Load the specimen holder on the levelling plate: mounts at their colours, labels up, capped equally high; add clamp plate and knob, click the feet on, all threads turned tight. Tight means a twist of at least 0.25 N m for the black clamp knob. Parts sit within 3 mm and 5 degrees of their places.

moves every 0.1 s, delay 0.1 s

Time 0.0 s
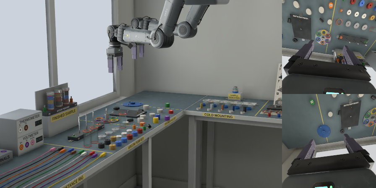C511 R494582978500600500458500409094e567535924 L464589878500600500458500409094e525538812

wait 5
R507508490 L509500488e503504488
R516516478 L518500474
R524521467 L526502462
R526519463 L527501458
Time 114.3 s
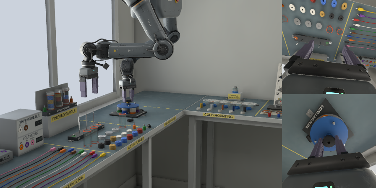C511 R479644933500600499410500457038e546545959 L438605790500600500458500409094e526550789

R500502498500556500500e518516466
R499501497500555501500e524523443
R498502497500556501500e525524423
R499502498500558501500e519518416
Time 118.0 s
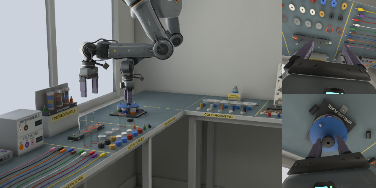C511 R479644933500600501543500410048e549547954 L438605790500600500458500409094e526549789

R500499500500444500500
R500500500500443500500
R499500500499443500500
R500500500500443499500
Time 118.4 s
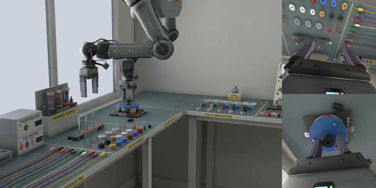C511 R479644933500600501597501474048e542541963 L438605790500600500458500409094e526549789

R500500501500444500500
R500500500500444500500
R500499500500444500500
R500499500500443500500
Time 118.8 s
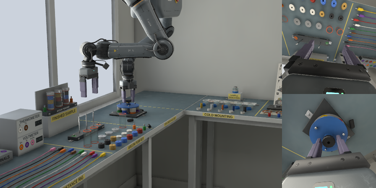C511 R479644933500600501582500557048e535536969 L438605790500600500458500409094e526549789

R500500500500443500500
R500500500500446499500
R499500501500465500500
hold
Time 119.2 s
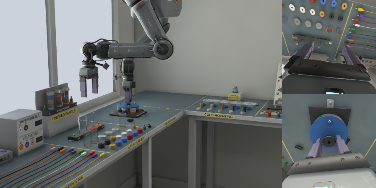C511 R479644933500600500510500599048e529532973 L438605790500600500458500409094e526549789

R501500500
hold
R500500500500500499460
R500500500500500499460
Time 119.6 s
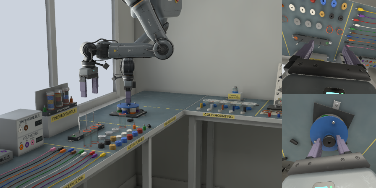C511 R479644933499600500499500600048e528531974 L438605790500600500458500409094e526549789

R499500500500500500460
hold
R500500500500500500490
R500500500500500500490
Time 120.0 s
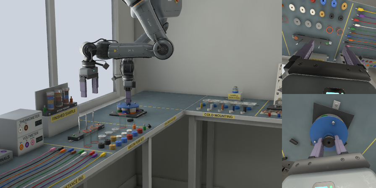C511 R479644933500600500499500600038e528531973 L438605790500600500458500409094e526549789

R500500500500503500490
R500500499500522501500
R500500499500544501500
R500500499500555500500
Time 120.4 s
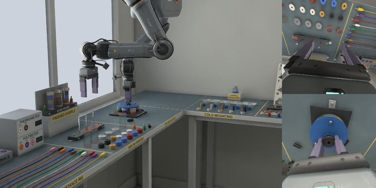C511 R479644933499600500523500597038e529532973 L438605790500600500458500409094e526549789

R500500499500557500500
R500500499500557500500
R500500499500556500500
R500500499500557501500
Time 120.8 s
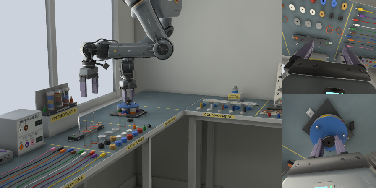C511 R479644933500600501589500546038e535536969 L438605790500600500458500409094e526549789

R500500499500557501500
R500500499500557500500
R500500499500557501500
R500500499500557501500
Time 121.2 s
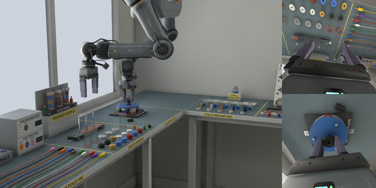C511 R479644933501600501592500461038e542542963 L438605790500600500458500409094e526549789

R500500499500557500500
R500500499500557500500
R500500498500557501500
R500500498500556500500
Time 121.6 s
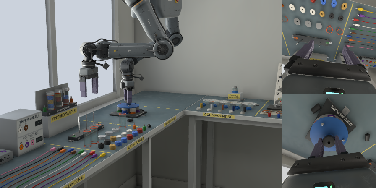C511 R479644933501600500529500404038e548547954 L438605790500600500458500409094e526549789

R500500498500556500500
R500500498500557500500
R500500498500557500500
R500500498500557500500
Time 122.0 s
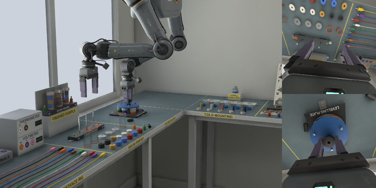C511 R479644934500600500446500416038e555553939 L438605790500600500458500409094e526549789

R500500498500557500500
R500500498500557500500
R500500498500556500500e503504464
R500500498499556500500
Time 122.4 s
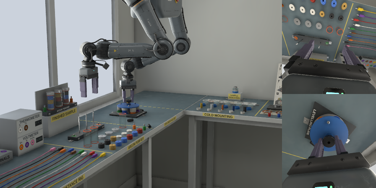C511 R479644934500600500401500488038e559557921 L438605790500600500458500409094e526549789

R500500498499557500500
R500500498500557500500e498502472
R500500498500557500500
R500500498500557500500
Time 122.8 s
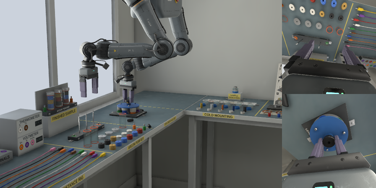C511 R479644934500600500426500568038e560557908 L437605790500600500458500409094e526549789

R500500498500557500500
R500500498500557500500e489499478
R500500498500554500500
R500500498500535500500
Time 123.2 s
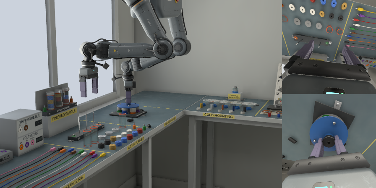C511 R479644934500600500505500600038e556557897 L437604790500600500458500409094e526549789

hold
hold
R500500498500500500500
R500500498500500500511
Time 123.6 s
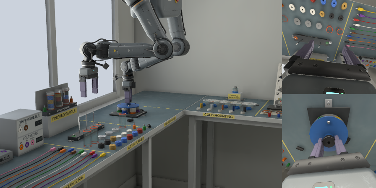C511 R479644933500600500525500597038e553557893 L437605790500600500458500409094e526549789

hold
hold
hold
hold
R499500499
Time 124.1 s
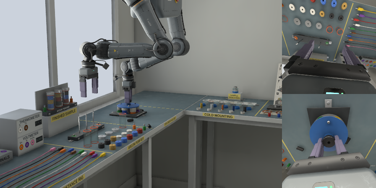C511 R480644933500600500526500597045e554557893 L437605790500600500458500409094e526549789

R498500501500497501500
R498500501500478500500
R499500500500455500500
R500499501500445500500
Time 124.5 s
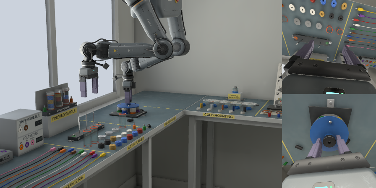C511 R479644933500600500512500599049e554557894 L438605790500600500458500409094e526549789

R500499500500444500500
R499500500499443500500
R499500500499443500500
R499500500500444500500e504500526
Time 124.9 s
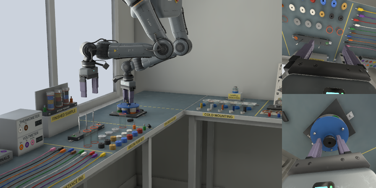C511 R479644933500600500432500573049e558557904 L438605790500600500458500409094e526549789

R499500500500444500500
R499500501499444500500e499499530
R500500500499444500500
R500500500499444500500
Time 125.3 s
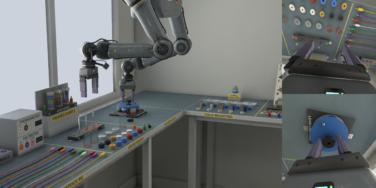C511 R479644933500600500400500495049e559557916 L438605790500600500458500409094e526549789

R500500499499444500500e493495538
R499500499499444500500
R499500501500444500500
R500500500500444500500
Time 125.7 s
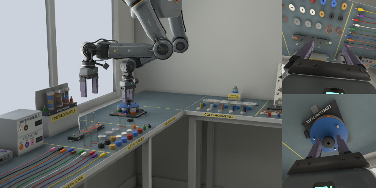C511 R479644933500600500440500420049e557555933 L438605790500600500458500409094e526550789

R501500500500444499500
R500500500500444499500
R499500500499444500500
R500500500499443500500
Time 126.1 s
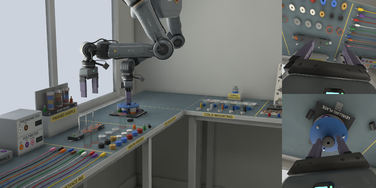C511 R479644933500600501522501402049e551549949 L438605790500600500458500409094e526549789

R501500500500443500500
R500500500500444500500
R500500500500444500500
R500499500500444500500
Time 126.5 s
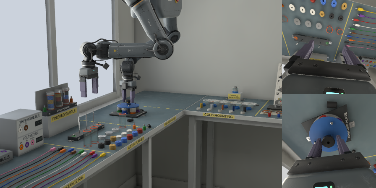C511 R479644933500600501589500454049e544543961 L438605790500600500458500409094e526549789

R500499500500443499500
R500500500500443499500
R499500500499443500500
R500500500499444500500
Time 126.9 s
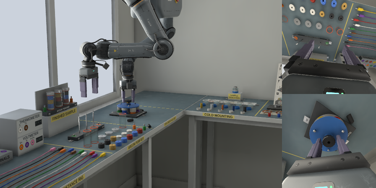C511 R479644933500600501592500539049e537538967 L438605790500600500458500409094e526549789

R500500501500444500500
R500500500500443500500
R500500500500446500500
R500499500500465500500
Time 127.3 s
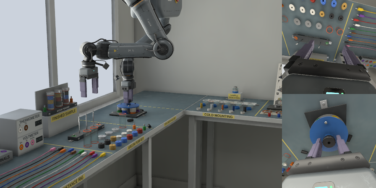C511 R479644933500600500530500595049e531533972 L438605790500600500458500409094e526549789

R500499500500487500500
R500500500
hold
hold
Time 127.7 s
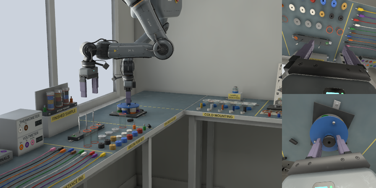C511 R479644933500600500499500600049e529531973 L438605790500600500458500409094e526549789

hold
R500500500500500500460
R500500500500500500460
R500500500500500500460
hold
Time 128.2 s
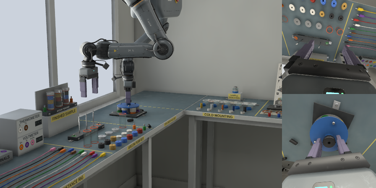C511 R479644933500600500499500600043e529531973 L438605790500600500458500409094e526549789

R500500499500500500490
R500500499500500500490
R500500499500511500490
R500500499500534500500
R500500499500551500500
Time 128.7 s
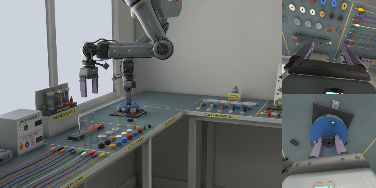C511 R479644933500600500505500600038e529532973 L438605790500600500458500409094e526549789

R500500499500556500500
R500500499500557500500
R500500498500557501500
R500500498500557501500
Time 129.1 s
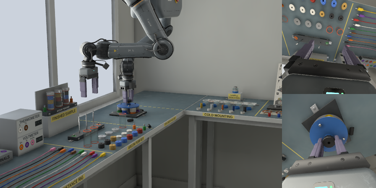C511 R479644933500600500577500564038e535536969 L438605790500600500458500409094e526550789

R500500498500557500500
R500500498500557500500
R500500498500557501500
R500500498500557501500
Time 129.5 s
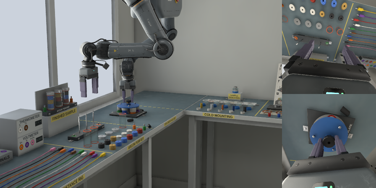C511 R479644933501600501598500482038e541541963 L438605790500600500458500409094e526550789

R500500498500557501500
R500501498500557501500
R500501498500557501500
R499501498500557501500
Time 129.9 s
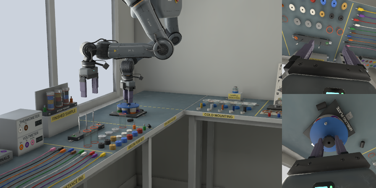C511 R479644933501600500549500413038e548547954 L438605790500600500458500409094e526549789

R499500498500557501500
R499500499500556500500
R499501499500556500500
R499501499501557500500
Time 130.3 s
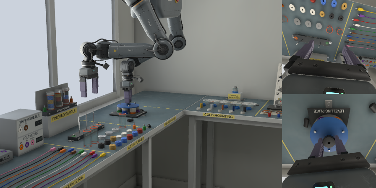C511 R479644933501600499466500406038e555553940 L438605790500600500458500409094e526550789

R500501499501558500500
R500501499500557500500
R500501499500557500500
R500501499500557500500
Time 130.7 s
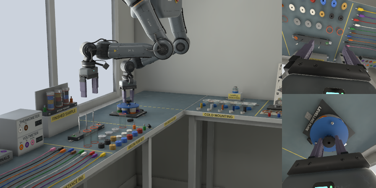C511 R479644933500600499406500466038e559557922 L438605790500600500458500409094e526549789

R500501499500557500500e500502471
R500501499500557500500
R501501499500557500500
R501501499500557500500
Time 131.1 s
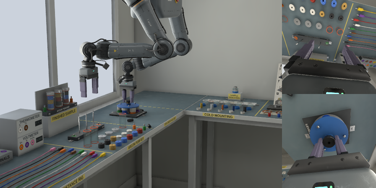C511 R479644933500600500414500551038e559558908 L438605790500600500458500409094e526550789

R501501499500557500500
R501501498500557500500e490499478
R500501498500557500500
R501501498500546500500
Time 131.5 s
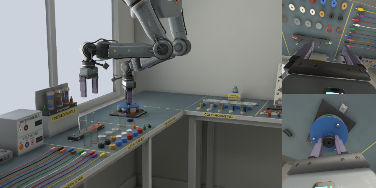C511 R479644934500600500483500599038e556557897 L437605790500600500458500409094e526549789

R501501498500523500500
hold
hold
R501501498500499500510
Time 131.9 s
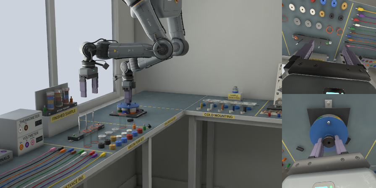C511 R479644934500600500526500597038e552557892 L437605790500600500458500409094e526549789

Re503500502
hold
hold
hold
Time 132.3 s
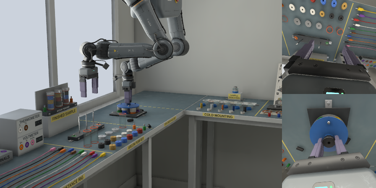C511 R479644934500600500525500597038e553557893 L437605790500600500458500409094e526549789

hold
R499499500500497500500
R499499500500478500500
R499500501500456500500
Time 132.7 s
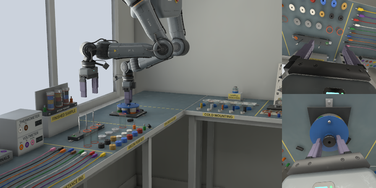C511 R479645933500600500523500597048e553557893 L438605790500600500458500409094e526549789

R500500501500445500500
R500500500499443500500e511500522
R500500500499444500500
R499500501500444501500
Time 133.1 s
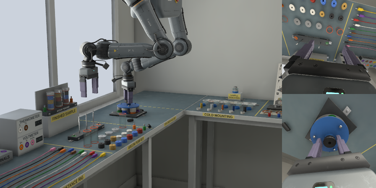C511 R479645933500600500449500586048e558557902 L438605790500600500458500409094e526549789

R498500500499444501500
R499500500499444500500e500500529
R500500500500444500500
R500500501500444500500
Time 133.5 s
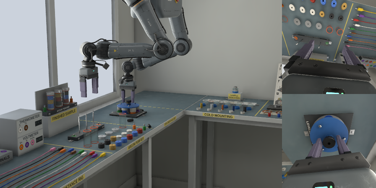C511 R479645933500600500401500517048e559557913 L438605790500600500458500409094e526550789

R499500500499444500500
R499500499499444500500e492494538
R500500500500444499500
R500500500500444499500
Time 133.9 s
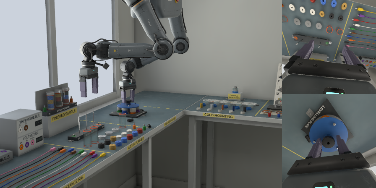C511 R479645933500600500424500435048e558555930 L438605790500600500458500409094e526549789

R500500499499444500500
R501500500499444500500
R501500501500444500500
R500500500500444500500
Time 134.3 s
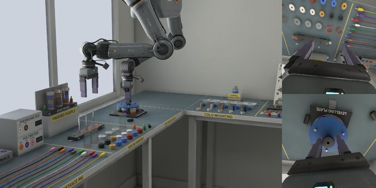C511 R479645933500600500511500401048e551549950 L438605790500600500458500409094e526549789

R500500499500444500500
R500500500500443500500
R500500500500443499500
R500499500500444499500
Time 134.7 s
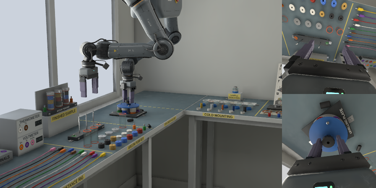C511 R479645933500600501584501445048e544543961 L438605790500600500458500409094e526549789

R500500500499444500500
R500500501499443500500
R500500501500443500500
R499500500500444500500
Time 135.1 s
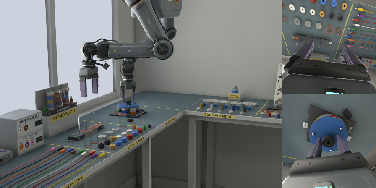C511 R479645933500600500598500518048e539539966 L438605790500600500458500409094e526549789

R500500500500444500500
R500499500500443500500
R500499500500443500500
R500500500500446500500
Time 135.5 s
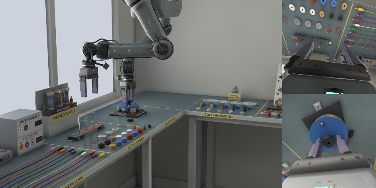C511 R479645933499600500550500587048e532534971 L438605790500600500458500409094e526549789

R500500500500465500500
R500500500
R500500500500498500500
hold
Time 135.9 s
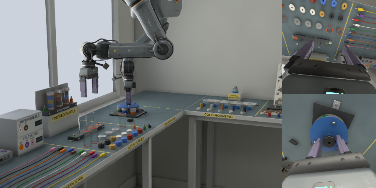C511 R479645933499600500499500600048e528531973 L438605790500600500458500409094e526549789

hold
R500500500500501500460
R500500500500501500460
R500500500500500500460
hold
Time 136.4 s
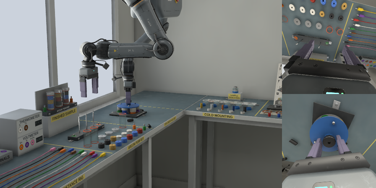C511 R479645933499600500499500600044e528531973 L438605790500600500458500409094e526549789

R500500499500500500461
hold
R500500499500503500500
R500500499500521500500
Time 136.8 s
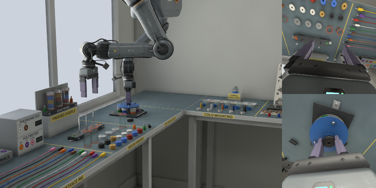C511 R479645933499600500500500600038e528531973 L438605790500600500458500409094e526549789

R500500499500542500500
R500500499500553500500
R500500499500555500500
R500500499500555500500
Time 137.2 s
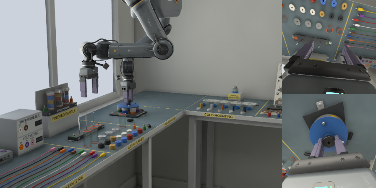C511 R479645933500600501560500580038e532534971 L438605790500600500458500409094e526549789

R500500499500555500500
R500500499500555500500
R500500499500555501500
R500500499500555501500
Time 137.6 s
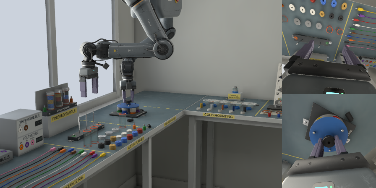C511 R479645933500600501600500509038e538539966 L438605790500600500458500409094e526549789

R500500499500555501500
R500500499500555501500
R500500499500556501500
R500500499500555500500
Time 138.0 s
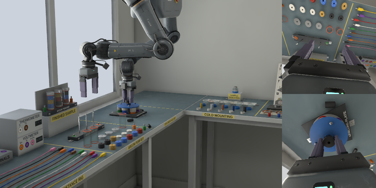C511 R479645933501600500565500424038e546545957 L437605790500600500458500409094e526549789

R500500499500555500500
R500500498501555500500
R500500498501555500500
R500500499500555500500
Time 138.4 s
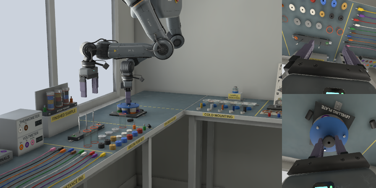C511 R479645933501600500497500400038e551550948 L438605790500600500458500409094e526549789

R500501499500555500500
R500500498501555500500
R500500498501555500500
R500500498500555500500
